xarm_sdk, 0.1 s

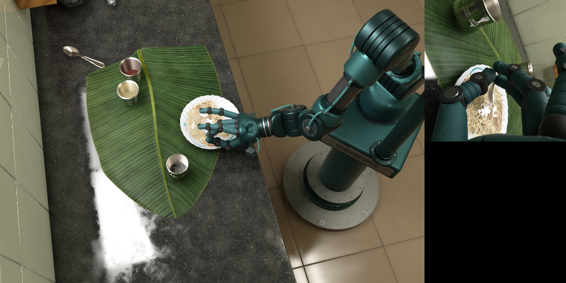R 410 500 977, 77 55 -32, 47 -16 87, 0, tips 0 -9 143, 35 77 146, 12 5 146, -12 5 146, -35 78 145. Camera 123 1014 2195, 21 -37 -90, -85 -52 2
arm.set_servo_cartesian([410.0, 499.7, 977.4, 110.0, -22.4, 117.9])
arm.set_gripper_position(0)
arm.move_thumb(0.0, -8.6, 142.8)
arm.move_index(34.5, 77.2, 145.5)
arm.move_middle(11.5, 5.0, 145.6)
arm.move_ring(-11.5, 5.2, 145.6)
arm.move_little(-34.5, 77.9, 145.0)

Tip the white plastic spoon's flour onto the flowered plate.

arm.set_servo_cartesian([413.3, 496.7, 982.7, 116.4, -27.2, 118.2])
arm.move_thumb(0.0, 10.5, 132.8)
arm.move_middle(11.5, -13.7, 134.9)
arm.move_ring(-11.5, -11.9, 136.4)
